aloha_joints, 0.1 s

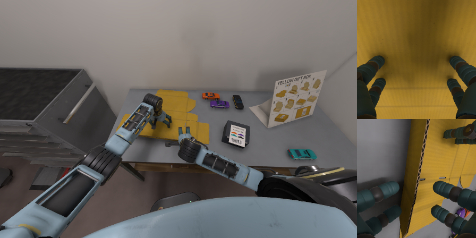R joints 4 26 -50 124 -13 -88 62, 405 -107 46, 60 -8 -79, 79 -12 61, 39, tips 19 -28 112, 19 27 112, -19 27 112, -19 -28 113. L joints 46 -5 -44 56 25 -83 -74, 559 -1 20, 17 -7 -98, 38 92 0, 90, tips 19 54 132, 19 -52 132, -19 -55 131, -19 56 131. Torso joints 731. Base. Head -12 53. Camera 119 -17 623, 59 -13 -80, -21 -98 0
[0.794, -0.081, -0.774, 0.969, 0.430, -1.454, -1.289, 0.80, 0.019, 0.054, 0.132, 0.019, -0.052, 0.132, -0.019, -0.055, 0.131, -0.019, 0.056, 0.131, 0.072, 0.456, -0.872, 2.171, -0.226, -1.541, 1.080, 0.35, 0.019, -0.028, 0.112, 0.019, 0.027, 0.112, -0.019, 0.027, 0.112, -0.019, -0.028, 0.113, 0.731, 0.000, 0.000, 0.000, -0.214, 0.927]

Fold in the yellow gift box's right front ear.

[0.780, -0.080, -0.779, 0.940, 0.419, -1.406, -1.288, 0.67, 0.019, 0.046, 0.134, 0.019, -0.035, 0.134, -0.019, -0.056, 0.131, -0.019, 0.056, 0.131, -0.048, 0.693, -0.780, 2.283, -0.141, -1.382, 1.080, 0.35, 0.019, -0.028, 0.112, 0.019, 0.028, 0.112, -0.019, 0.028, 0.112, -0.019, -0.028, 0.112, 0.729, 0.000, 0.000, 0.000, -0.214, 0.926]
